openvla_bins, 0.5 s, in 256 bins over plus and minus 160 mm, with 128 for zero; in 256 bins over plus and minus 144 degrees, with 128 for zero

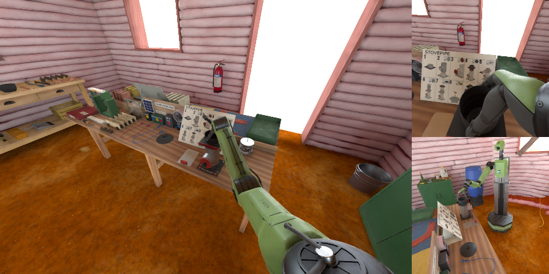R 40 -12 826, -40 53 75, 59 -48 65, 95, tips 14 -8 124, 21 103 125, 3 101 126, -13 97 122. Base. Head -26 36. Camera 732, 0 -81 -59

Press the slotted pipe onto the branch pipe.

127 141 133 128 127 128 214 129 130 127 128 126 127 128 129 128 128 128 128 128 128 128 128 128
